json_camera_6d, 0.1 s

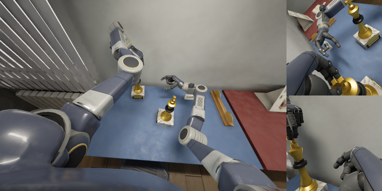R 150 -84 700, -87 24 44, -15 -96 23, 39, tips 15 9 124, 15 84 125, 7 43 74, -10 40 66, -21 39 60. L -43 -185 644, 0 59 81, -95 -25 18, 7, tips 14 -34 124, 24 -59 125, 6 -55 123, -10 -41 57, -22 -41 51. Base. Head 16 53. Camera 1473, 0 -59 -81
{"right": {"position": [0.150, -0.084, 0.700], "rotation": [-0.478, -0.137, -0.868, -0.152, -0.960, 0.235], "gripper": 0.039, "thumb": [0.015, 0.009, 0.124], "index": [0.015, 0.084, 0.125], "middle": [0.007, 0.043, 0.074], "ring": [-0.010, 0.040, 0.066], "little": [-0.021, 0.039, 0.060]}, "left": {"position": [-0.043, -0.185, 0.644], "rotation": [-0.308, 0.765, -0.565, -0.951, -0.251, 0.179], "gripper": 0.007, "thumb": [0.014, -0.034, 0.124], "index": [0.024, -0.059, 0.125], "middle": [0.006, -0.055, 0.123], "ring": [-0.010, -0.041, 0.057], "little": [-0.022, -0.041, 0.051]}, "base": [0.000, 0.000, 0.000], "head": [0.271, 0.934]}

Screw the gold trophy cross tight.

{"right": {"position": [0.150, -0.084, 0.699], "rotation": [-0.476, -0.136, -0.869, -0.152, -0.960, 0.234], "gripper": 0.039, "thumb": [0.015, 0.009, 0.124], "index": [0.015, 0.084, 0.125], "middle": [0.007, 0.043, 0.074], "ring": [-0.010, 0.040, 0.066], "little": [-0.021, 0.039, 0.059]}, "left": {"position": [-0.043, -0.184, 0.643], "rotation": [-0.374, 0.747, -0.550, -0.928, -0.299, 0.225], "gripper": 0.010, "thumb": [0.014, -0.032, 0.124], "index": [0.024, -0.059, 0.125], "middle": [0.007, -0.057, 0.123], "ring": [-0.010, -0.041, 0.056], "little": [-0.022, -0.040, 0.051]}, "base": [0.000, 0.000, 0.000], "head": [0.271, 0.933]}
